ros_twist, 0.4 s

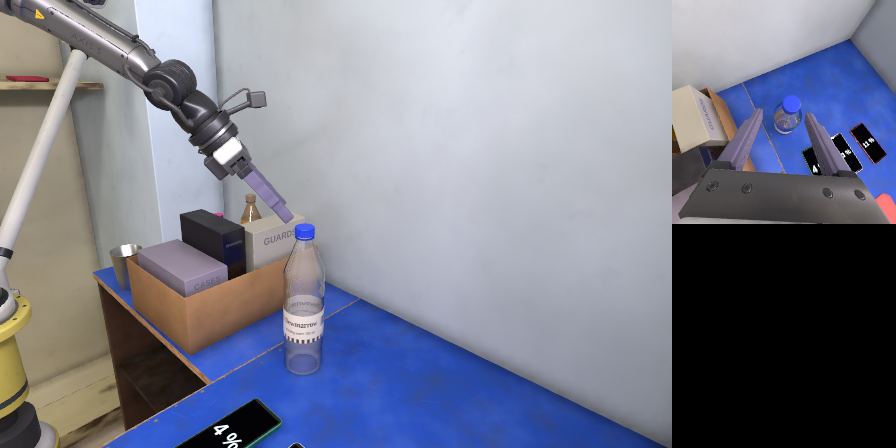R 513 42 308, 62 15 -77, 23 -97 0, 62. Camera 566 -595 518, 5 94 -35, 100 -4 4

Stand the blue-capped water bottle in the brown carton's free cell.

twist: {linear: {x: 0.017, y: -0.026, z: 0.004}, angular: {x: -0.01, y: 0.04, z: -0.08}}
gripper: {position: 0.062}
